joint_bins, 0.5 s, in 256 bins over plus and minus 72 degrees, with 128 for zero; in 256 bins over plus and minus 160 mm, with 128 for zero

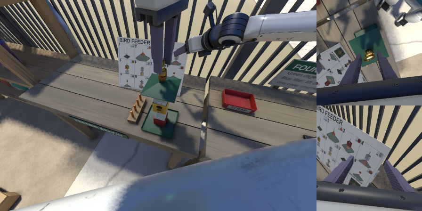R joints 118 56 -122 109 -125 43 65, 636 -257 263, 78 11 -62, 14 -99 0, 88. L joints 120 -7 -91 64 -61 98 -63, 423 -91 352, 0 0 -100, -70 71 0, 44. Torso joints 402. Base. Head -12 54. Camera 142 -16 542, 58 -12 -81, -21 -98 0

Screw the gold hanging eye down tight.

128 128 128 128 128 128 128 176 137 126 115 127 141 121 222 87 128 128 128 128 128 128
